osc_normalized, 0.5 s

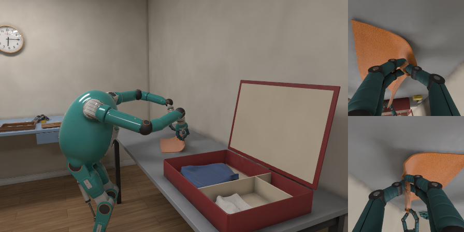R 621 14 103, 14 46 -88, -98 -9 -20, 0, tips 0 -3 142, 12 5 144, -12 8 146. L 586 318 97, 24 -31 -92, 93 35 12, 0, tips 0 7 143, 12 -7 144, -12 -7 145. Base. Camera 460 -1800 608, 5 98 -18, 100 -5 0

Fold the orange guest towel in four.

[0.031, 0.006, -0.063, 0.003, -0.020, -0.019, 1.00, 0.000, 0.000, 0.000, 0.000, -0.009, -0.006, 0.000, 0.000, 0.000, 0.032, 0.004, -0.067, 0.022, -0.050, -0.035, 0.99, 0.000, 0.000, 0.000, 0.000, 0.000, 0.000, 0.000, 0.000, 0.000, 0.000, 0.000, 0.000]
